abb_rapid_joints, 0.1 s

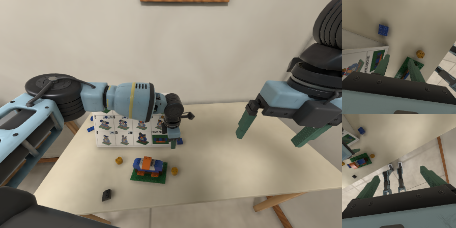R joints 123 39 -63 116 -70 115 -97, 397 -171 359, 0 0 -100, 0 -100 0, 110. L joints 122 20 -108 91 96 -74 -2, 516 74 116, 0 0 -100, -94 -33 0, 50. Torso joints 412. Base. Camera 194 16 567, 74 14 -65, 19 -98 0
T_ROB_R: MoveAbsJ [122.7,38.8,-63.3,116.0,-70.4,114.9,-97.3], vmax, fine, tool0;
T_ROB_R: g_MoveTo 110.0;
T_ROB_L: MoveAbsJ [122.0,20.0,-108.5,90.8,95.8,-73.6,-1.8], vmax, fine, tool0;
T_ROB_L: g_MoveTo 50.3;
Set_torso [411.9];
Set_base [0.0,0.0,0.0];

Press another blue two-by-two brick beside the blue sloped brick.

T_ROB_R: MoveAbsJ [122.7,38.8,-63.3,116.1,-70.4,114.8,-97.2], vmax, fine, tool0;
T_ROB_L: MoveAbsJ [116.9,13.6,-108.3,76.1,95.2,-72.0,-9.7], vmax, fine, tool0;
